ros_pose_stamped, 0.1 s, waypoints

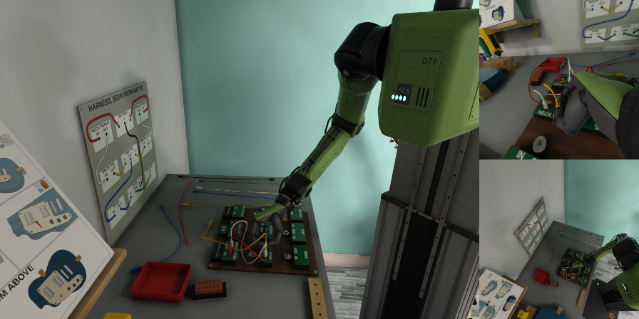R 282 -252 834, 41 54 -74, 82 -58 3, 0, tips 17 35 105, 19 55 108, 7 45 63, -10 44 56. Base. Camera 726 322 1412, -49 -78 -38, -84 54 -2
pose: {position: {x: 0.2817, y: -0.2522, z: 0.8338}, orientation: {x: -0.825, y: -0.433, z: -0.330, w: 0.154}}
gripper: {position: 0.0000}
thumb: {thumb_x: 0.0170, thumb_y: 0.0350, thumb_z: 0.1055}
index: {index_x: 0.0193, index_y: 0.0546, index_z: 0.1081}
middle: {middle_x: 0.0067, middle_y: 0.0449, middle_z: 0.0628}
ring: {ring_x: -0.0101, ring_y: 0.0438, ring_z: 0.0556}
base: {forward: 0.0000, left: 0.0000, turn_left: 0.000}

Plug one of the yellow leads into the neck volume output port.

pose: {position: {x: 0.2796, y: -0.2520, z: 0.8306}, orientation: {x: -0.826, y: -0.433, z: -0.326, w: 0.155}}
thumb: {thumb_x: 0.0195, thumb_y: 0.0520, thumb_z: 0.0960}
index: {index_x: 0.0218, index_y: 0.0396, index_z: 0.0971}
middle: {middle_x: 0.0067, middle_y: 0.0444, middle_z: 0.0648}
ring: {ring_x: -0.0101, ring_y: 0.0423, ring_z: 0.0571}
base: {forward: 0.0001, left: 0.0000, turn_left: 0.000}
